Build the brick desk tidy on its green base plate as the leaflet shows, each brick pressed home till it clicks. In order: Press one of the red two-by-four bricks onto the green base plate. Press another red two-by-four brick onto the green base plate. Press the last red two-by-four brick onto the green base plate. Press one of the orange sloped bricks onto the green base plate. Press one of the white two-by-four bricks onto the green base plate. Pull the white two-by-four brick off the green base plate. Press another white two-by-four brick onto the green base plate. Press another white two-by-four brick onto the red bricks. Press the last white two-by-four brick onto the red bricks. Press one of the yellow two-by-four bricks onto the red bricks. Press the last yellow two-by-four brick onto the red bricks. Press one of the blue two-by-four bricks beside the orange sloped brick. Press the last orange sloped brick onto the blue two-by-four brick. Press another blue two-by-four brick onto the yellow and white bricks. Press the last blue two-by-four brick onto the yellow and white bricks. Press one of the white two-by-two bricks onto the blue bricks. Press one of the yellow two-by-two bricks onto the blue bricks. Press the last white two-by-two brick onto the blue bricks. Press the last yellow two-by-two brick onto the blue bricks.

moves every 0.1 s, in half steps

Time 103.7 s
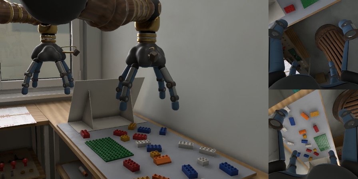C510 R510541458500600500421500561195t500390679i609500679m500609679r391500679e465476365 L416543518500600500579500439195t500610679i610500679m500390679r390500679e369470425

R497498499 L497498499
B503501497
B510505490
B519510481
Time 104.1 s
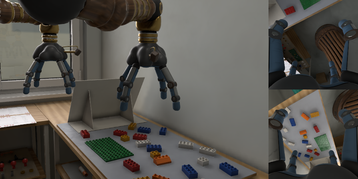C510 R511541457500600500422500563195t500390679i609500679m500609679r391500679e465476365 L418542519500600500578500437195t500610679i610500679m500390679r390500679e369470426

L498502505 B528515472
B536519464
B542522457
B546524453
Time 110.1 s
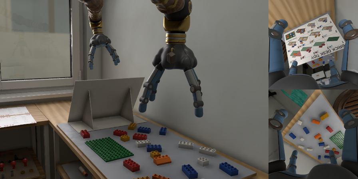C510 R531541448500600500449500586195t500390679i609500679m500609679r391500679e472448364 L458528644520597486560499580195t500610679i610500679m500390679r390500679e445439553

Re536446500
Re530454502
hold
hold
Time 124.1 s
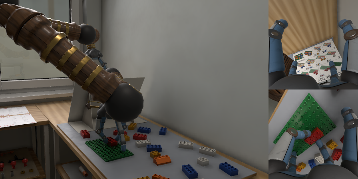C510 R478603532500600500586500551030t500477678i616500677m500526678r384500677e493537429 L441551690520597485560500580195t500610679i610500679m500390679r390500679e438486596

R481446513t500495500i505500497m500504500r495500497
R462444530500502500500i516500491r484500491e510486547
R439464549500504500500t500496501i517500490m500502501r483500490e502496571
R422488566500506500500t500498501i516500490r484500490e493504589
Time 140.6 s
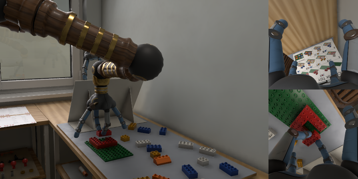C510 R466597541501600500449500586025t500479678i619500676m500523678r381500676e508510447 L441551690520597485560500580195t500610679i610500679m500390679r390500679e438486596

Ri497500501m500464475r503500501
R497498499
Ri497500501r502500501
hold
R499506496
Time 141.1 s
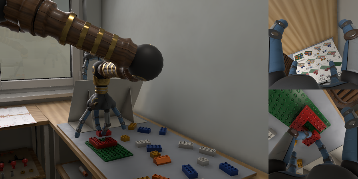C510 R466597541500600500449500586025t500479678i616500677m500523678r383500677e508510447 L441551690520597485560500580195t500610679i610500679m500390679r390500679e438486596

R498518494500498500500
R498524494
R498524494
R498520494
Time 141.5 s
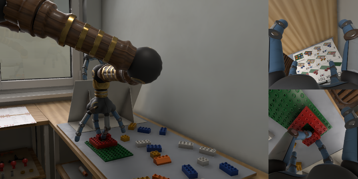C510 R466602540500600500448500586025t500479678i616500677m500523678r384500677e507513446 L441551690520597485560500580195t500610679i610500679m500390679r390500679e438486596

R497510492
hold
R495500498
R497502499
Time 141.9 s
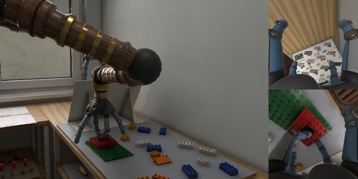C510 R466603540500600500448500586025t500479678i616500677m499523678r384500677e507513446 L441551690520597485560500580195t500610679i610500679m500390679r390500679e438486596

R500506500
R502514499
R501526497
R501530497t500525484m500465476r501500500
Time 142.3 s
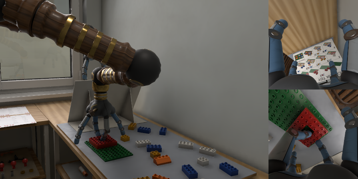C510 R465604540500600501448500586024t500479677i616500677m500523677r384500677e506514446 L441551690520597485560499580195t500610679i610500679m500390679r390500679e438486596

R501526497
hold
hold
hold
R499514498t500513493m500481490
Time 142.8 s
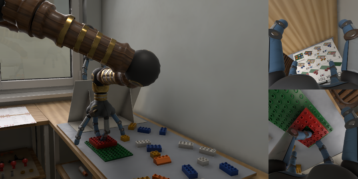C510 R466605540500600501448500586024t500479677i616500677m500523676r385500677e506515446 L441551690520597485560499580195t500610679i610500679m500390679r390500679e438486597

R499506498t500500501m500499500
R499502498t500499500m500501500
R499496498t500499500m500501500
R499478498500498500500t500498499m500501499e508482504
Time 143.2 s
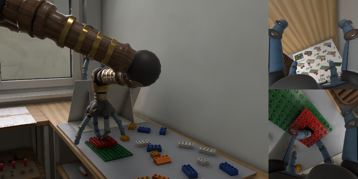C510 R466604540500600500448500586029t500477678i616500677m500526677r385500677e506515446 L441551690520597485560500580195t500610679i610500679m500390679r390500679e438486597

R504458494500496500500t500498499m500501499
R524446479500484500500t500493500i513500494m500505501r487500494
R546446462500470500500t500493501i520500489r483500491
R567464449500458500500t500489501i519500489m500510502r483500490
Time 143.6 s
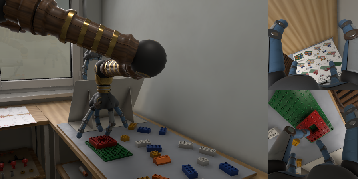C510 R471594536501600500438500578039t500471678i627500672m500529677r374500673e510506441 L441551690520597485560500580195t500610679i610500679m500390679r390500679e438486596

R579486442499450503500t500486501i514500490m500514501r485500490
R584498438499446503500t500486501i511500491m500514501r486500489e512448432
R584498438500446500500i508500493r490500492
R582498439499446498500i506500495r495500496
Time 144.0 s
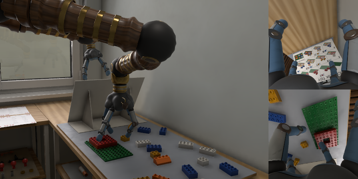C510 R489592523500600500412500547069t500455679i643500660m500544679r359500662e513494425 L441551690520597485560500580195t500610679i610500679m500390679r390500679e438486596

R582500439499448498500
R584500438500448500500r497500497
R582500439500446500500r498500498e497460450
R583500441499446498500e496464459
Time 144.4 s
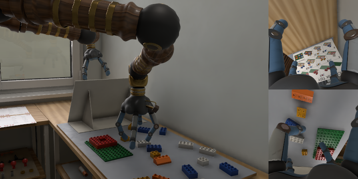C510 R508592509500600500400500508071t500454679i646500658m500545679r355500658e512485411 L441551690520597485560500580195t500610679i610500679m500390679r390500679e438486596

R582502439499448498500e494476464
R580508440500448500500e492484467
R575514444500450500500e493492475
R557526458500462500500e496506489
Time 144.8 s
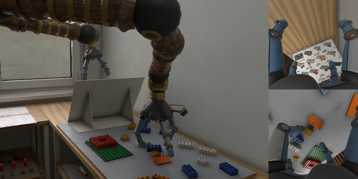C510 R526594496499600500405499468072t500454679i646500658m500545679r354500658e510480403 L441551690520597485560499580195t500610679i610500679m500390679r390500679e438486596

R534534475501476497500e498518501
R512522487e500514506
R502504495499498498500
hold
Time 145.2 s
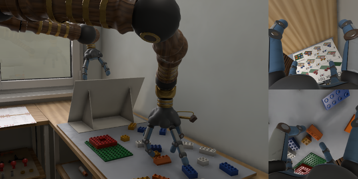C510 R531599493500600500409500458072t500454679i646500658m500545679r354500658e510482402 L441551690520597486560499580195t500610679i610500679m500390679r390500679e438486596

hold
hold
R498498501
R497498503
hold
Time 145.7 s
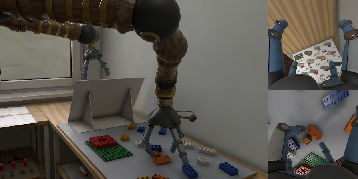C510 R531599493500600500409500458072t500454679i646500658m500545679r354500658e510482402 L441551690520597486560499580195t500610679i610500679m500390679r390500679e438486596

hold
hold
R497514497
R495530493
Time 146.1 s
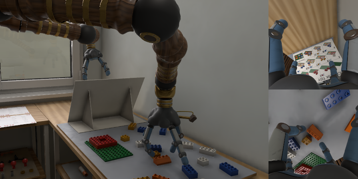C510 R531601493500600500409500458072t500454679i646500658m500545679r354500658e510483402 L441551690520597486560499580195t500610679i610500679m500390679r390500679e438486596

R496528495
R497516499t500503500m500497500
Rt500505500m500495500
Rt500505500
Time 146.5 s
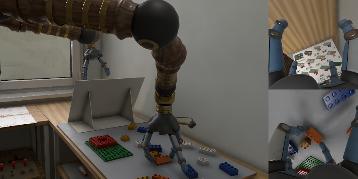C510 R531605493500600500409500458067t500457679i646500658m500543679r354500658e509486402 L441551690520597486560499580195t500610679i610500679m500390679r390500679e438486596

R497496499t500505500m500495500
R497490499500502500500t500502500m500499500
R498470501t500510496i498500502m500485494r503500503
R492450501500506500500t500520491i494500505m500471486r507500506
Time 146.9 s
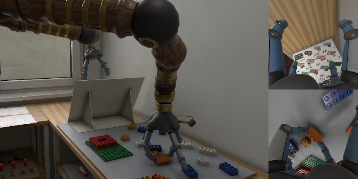C510 R531602493500600500409500459060t500461679i646500658m500540679r354500658e509484402 L441551690520597486560500580195t500610679i610500679m500390679r390500679e438486596

R466440506500524500500t500525487i493500506m500463480e502470493
R441444513500542500500t500525487i492500506r508500506e502474495
R429460517500554500500t500526487i492500506m500462480r508500506
R424480519500558500500i492500506r508500506
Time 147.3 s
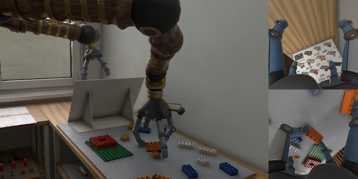C510 R520591495501600500401501487057t500462678i636500665m500539678r364500666e509479399 L441551690520597485560500580195t500610679i610500679m500390679r390500679e438486596

R421490517501558502500i492500505r508500505
R421496517501558502500i492500505r508500505
R423498517498560501500i492500505r508500505e501532515
R423498517498560501500i492500505r508500505e501534521
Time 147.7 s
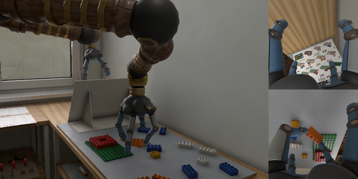C510 R503590499501600500405501532057t500462678i627500672m501539678r374500672e509485400 L441551690520597485560500580195t500610679i610500679m500390679r390500679e438486596

R421500517501558502500e498540520
R421504517501558502500
R423506517500560500500
R425512516500558500500
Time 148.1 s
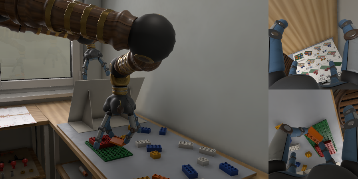C510 R486590503500600500429500571057t500462678i621500675m501539678r379500675e508495404 L441551690520597485560500580195t500610679i610500679m500390679r390500679e438486596

R439526513500544500500
R458536508499528503500
R478526504499514503500
R494508500500504500500
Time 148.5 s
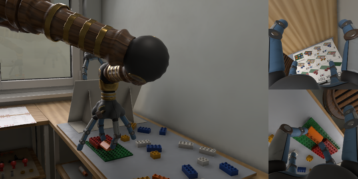C510 R477597505500600500449500586057t500462678i621500675m501539678r379500676e506506407 L441551690520597485560500580195t500610679i610500679m500390679r390500679e438486596

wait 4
R499500498
hold
hold
R499498498
hold
R498500501
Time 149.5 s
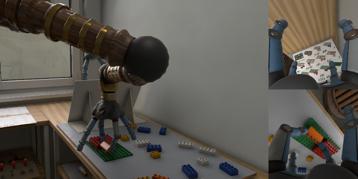C510 R477597505500600500449500586057t500462678i621500675m501539678r379500676e506506407 L441551690520597485560500580195t500610679i610500679m500390679r390500679e438486596

R499510504500502500500
R502522506
R503526501
R499524496
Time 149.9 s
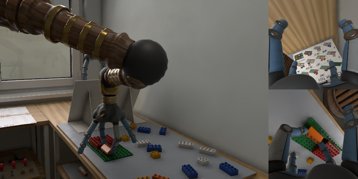C510 R478601506500600500449500586057t500462678i621500675m501539678r379500676e505508408 L441551690520597485560500580195t500610679i610500679m500390679r390500679e438486596

R498514494
R495504493
R495500498
R496498501
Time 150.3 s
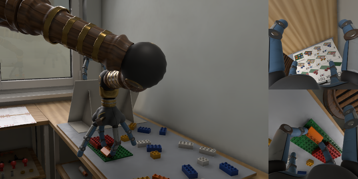C510 R477603505500600500449500586057t500462678i621500675m500539678r379500676e504509407 L441551690520597485560499580195t500610679i610500679m500390679r390500679e438486596

R499502503
R502508499
R501516497
R499526498e499508504
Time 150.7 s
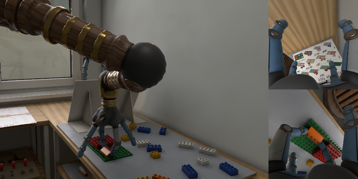C510 R478604505500600500449500586056t500463677i621500675m500539677r379500676e504510407 L441551690520597485560499580195t500610679i610500679m500390679r390500679e438486596

R497524497
hold
hold
R499512498t500513494m500480492
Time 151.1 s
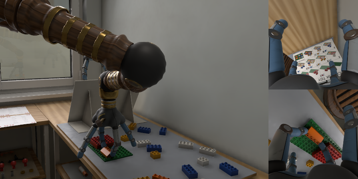C510 R477604505500600500449500586056t500462677i621500675m500538677r379500676e505509408 L441551690520597485560499580195t500610679i610500679m500390679r390500679e438486597

R499504498t500501500m500499500
R499500496t500499500m500501500
R499496496t500499500m500501500
R499488498t500498500m500501500
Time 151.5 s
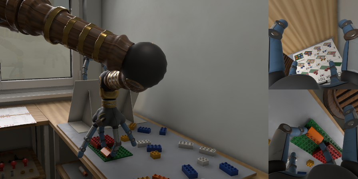C510 R477604505500600500449500586062t500460678i621500675m501541678r379500676e505509408 L441551690520597485560500580195t500610679i610500679m500390679r390500679e438486597

R497478499
R497472499
R497474499t500500501i525500482m499500501r475500482
R498482501t500506501m499494501
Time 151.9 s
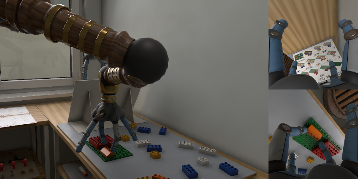C510 R477598505500600500449500586063t500459678i633500668m500542678r367500668e505507407 L441551690520597485560499580195t500610679i610500679m500390679r390500679e438486596

R498492501t500510501m500490501r480500485
Rt500511500m500489500
R497502499t500512500m500488500
R497504499t500511500m500488500
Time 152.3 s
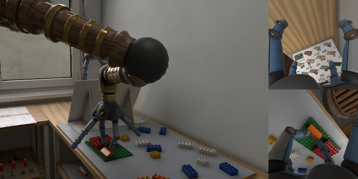C510 R477598505500600500449500586035t500474679i646500658m500529679r355500658e506506407 L441551690520597485560500580195t500610679i610500679m500390679r390500679e438486596

R499506498t500503499i500500501m500494498
R499512498t500512494i495500505m500482491r505500504
R497516499t500502500i499500500m500497500r499500500
R497520499t500508497i499500501m500490496r502500502
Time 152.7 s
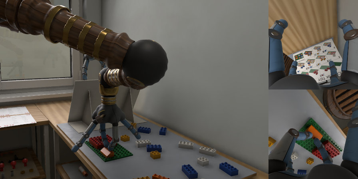C510 R477601505500600500449500586012t500483676i642500661m500514674r356500659e505508407 L441551690520597485560499580195t500610679i610500679m500390679r390500679e438486596

R497520499t500513493i498500501m500482489r506500505
R501522496t500515491i495500504m500481488
R498516501t500510494i492500506m500488492r508500506
Rt500503499i492500506m500495498r508500506
